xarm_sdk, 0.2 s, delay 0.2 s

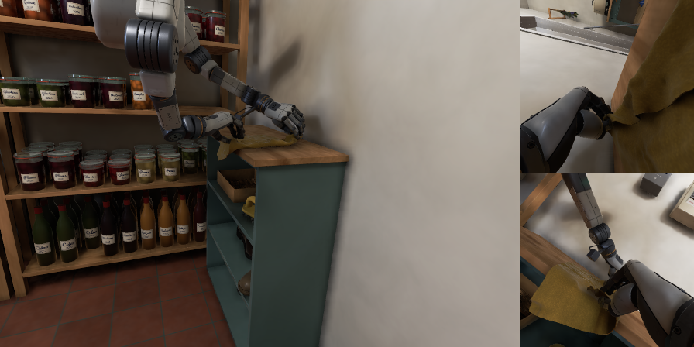R 255 -12 829, 72 27 -64, 61 21 77, 8, tips 15 32 124, 21 53 126, 4 57 125, -12 58 122, -28 58 109. L 469 -37 838, 65 -24 -72, 1 95 -30, 0, tips 16 -42 123, 21 -56 125, 4 -55 124, -12 -51 122, -28 -53 109. Camera -22 -865 982, 39 88 -29, 92 -39 6
right.set_servo_cartesian([255.1, -11.9, 828.8, 130.0, -0.8, 110.0])
right.set_gripper_position(69)
right.move_thumb(15.5, 32.5, 124.3)
right.move_index(20.9, 53.4, 125.8)
right.move_middle(4.0, 57.1, 125.4)
right.move_ring(-12.4, 57.7, 121.6)
right.move_little(-28.1, 58.1, 109.1)
left.set_servo_cartesian([468.8, -36.9, 837.9, -157.2, 38.7, -166.2])
left.set_gripper_position(0)
left.move_thumb(15.5, -42.2, 122.7)
left.move_index(21.1, -56.1, 125.2)
left.move_middle(3.7, -54.6, 124.0)
left.move_ring(-12.3, -50.8, 121.8)
left.move_little(-27.6, -52.5, 109.3)

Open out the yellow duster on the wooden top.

right.set_servo_cartesian([257.4, -11.7, 826.1, 130.0, -0.8, 110.0])
right.set_gripper_position(0)
right.move_thumb(14.6, 39.8, 124.4)
right.move_index(20.9, 46.1, 124.4)
right.move_middle(4.0, 49.1, 125.5)
right.move_ring(-12.4, 49.7, 121.7)
right.move_little(-27.5, 50.1, 109.2)
left.set_servo_cartesian([468.8, -37.0, 838.1, -157.2, 38.7, -166.0])
left.set_gripper_position(3)
left.move_thumb(15.8, -48.0, 120.7)
left.move_index(20.7, -50.3, 123.2)
left.move_middle(3.8, -53.6, 123.5)
left.move_ring(-12.4, -50.8, 121.8)
left.move_little(-27.7, -52.5, 109.3)
